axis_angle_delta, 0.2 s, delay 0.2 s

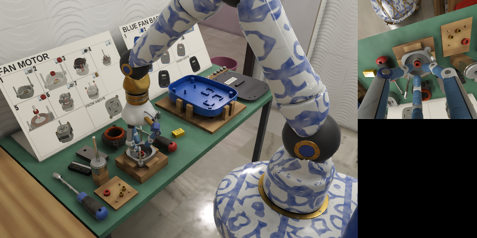R 486 -4 87, 1 0 -100, 86 51 0, 23, tips 0 -19 147, 17 10 147, -16 9 147. Base. Camera 81 585 682, 35 -73 -58, -90 -44 1

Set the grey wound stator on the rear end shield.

position: 3.8 -1.6 6.3; rotation: 0.05 0.09 0.99 2.6; gripper: 5.7; thumb: 0.0 -2.0 0.0; index: 1.6 0.9 0.0; middle: -1.7 1.0 0.0
base: 0.0 0.0 0.0
